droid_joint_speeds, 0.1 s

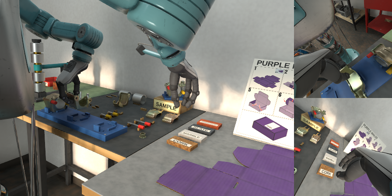R joints 60 42 -77 103 31 -69 67, 518 -179 145, 0 1 -100, 100 0 0, 17, tips 15 31 124, 21 63 125, 4 63 125. L joints 59 32 -85 109 79 -91 -83, 300 138 102, 23 21 -95, 91 29 28, 8, tips 15 -32 124, 23 -55 126, 6 -55 125. Torso joints 400. Base. Camera 30 -683 335, 57 78 -25, 82 -57 6

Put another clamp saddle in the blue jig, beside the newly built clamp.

[0.00, -0.01, 0.00, 0.00, 0.00, -0.01, 0.00, 0.82, 0.000, 0.000, 0.000, 0.000, 0.000, 0.000, 0.000, 0.000, 0.000, -0.06, -0.03, -0.05, -0.12, -0.06, 0.06, -0.10, 1.00, 0.000, 0.000, 0.000, 0.000, 0.000, 0.000, 0.000, 0.000, 0.000, 0.000, 0.000, 0.000, 0.00]
